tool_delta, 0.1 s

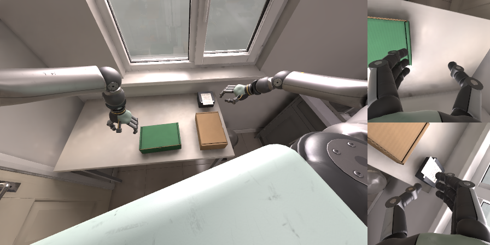R 264 568 569, -54 74 40, -60 -67 44, 29, tips 0 -24 145, 23 22 146, 0 22 147, -23 22 147. L -315 560 330, -21 98 -3, -97 -21 -14, 84, tips 0 52 145, 23 -50 147, 0 -50 147, -23 -50 146. Base. Head -21 56. Camera 760, 0 84 55, 100 0 0

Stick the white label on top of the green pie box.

R500497510496500500499t500500500i500500500m500500500r500500500 L500500500500500500501t500500500i500500500m500500500r500500500 B500500500
